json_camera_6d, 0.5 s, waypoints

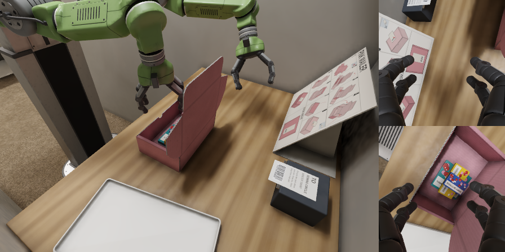R -81 -68 592, 5 63 77, 100 -9 1, 89, tips 18 -53 146, 18 52 147, -18 52 146, -18 -53 147. L 225 -150 677, 16 98 11, -89 10 45, 90, tips 18 53 147, 18 -53 146, -18 -53 147, -18 53 146. Base. Camera 1318, 3 -73 -68
{"right": {"position": [-0.081, -0.068, 0.592], "rotation": [-0.080, -0.768, 0.636, 0.996, -0.094, 0.012], "gripper": 0.089, "thumb": [0.018, -0.053, 0.146], "index": [0.018, 0.052, 0.147], "middle": [-0.018, 0.052, 0.146], "ring": [-0.018, -0.053, 0.147]}, "left": {"position": [0.225, -0.150, 0.677], "rotation": [-0.430, 0.167, -0.887, -0.888, 0.098, 0.449], "gripper": 0.090, "thumb": [0.018, 0.053, 0.147], "index": [0.018, -0.053, 0.146], "middle": [-0.018, -0.053, 0.147], "ring": [-0.018, 0.053, 0.146]}, "base": [0.000, 0.000, 0.000]}

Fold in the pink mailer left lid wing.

{"right": {"position": [-0.119, 0.046, 0.556], "rotation": [0.500, -0.737, 0.455, 0.861, 0.365, -0.355], "gripper": 0.090, "thumb": [0.018, -0.053, 0.146], "index": [0.018, 0.053, 0.146], "middle": [-0.018, 0.053, 0.146], "ring": [-0.018, -0.053, 0.146]}, "left": {"position": [0.225, -0.149, 0.676], "rotation": [-0.430, 0.166, -0.888, -0.888, 0.098, 0.449], "gripper": 0.090, "thumb": [0.018, 0.053, 0.146], "index": [0.018, -0.053, 0.146], "middle": [-0.018, -0.053, 0.147], "ring": [-0.018, 0.053, 0.146]}, "base": [0.000, 0.000, 0.000]}
